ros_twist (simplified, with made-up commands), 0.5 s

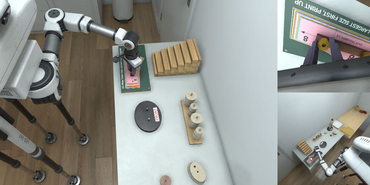R 550 290 58, 0 0 -100, -69 72 0, 27. Base. Camera 639 -430 1010, -4 52 -85, 100 8 1

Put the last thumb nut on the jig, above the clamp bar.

twist: {linear: {x: -0.002, y: 0.001, z: -0.001}, angular: {x: 0.01, y: 0.00, z: -1.37}}
gripper: {position: 0.037}
cmd_vel: {linear: {x: 0.000, y: 0.000}, angular: {z: 0.000}}
